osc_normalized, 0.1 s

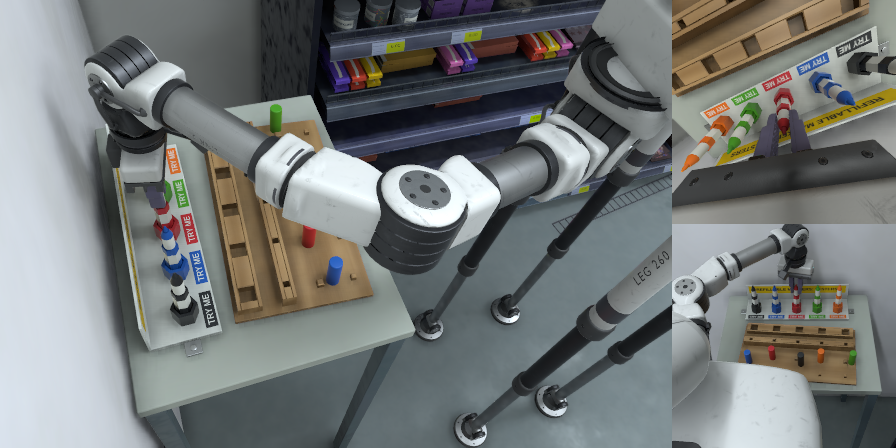R 832 -130 115, 0 1 -100, 16 99 1, 16. Base. Camera 787 392 776, -25 -52 -82, -95 28 11

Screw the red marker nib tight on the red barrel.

[-0.002, -0.001, 0.000, 0.000, -0.001, -0.163, 0.44, 0.000, 0.000, 0.000]
